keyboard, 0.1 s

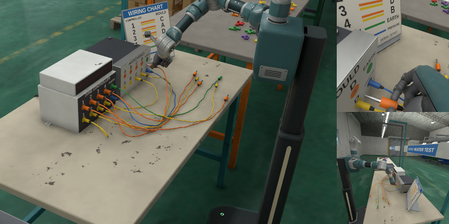R 1 992 1999, -40 91 11, 44 9 89, 4, tips 18 32 107, 19 57 109, 6 45 63, -10 42 56, -22 42 51. Base. Camera 1948, 4 53 85, 100 -7 0

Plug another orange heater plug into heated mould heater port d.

> a4 f1 w2 e1 j1 x4
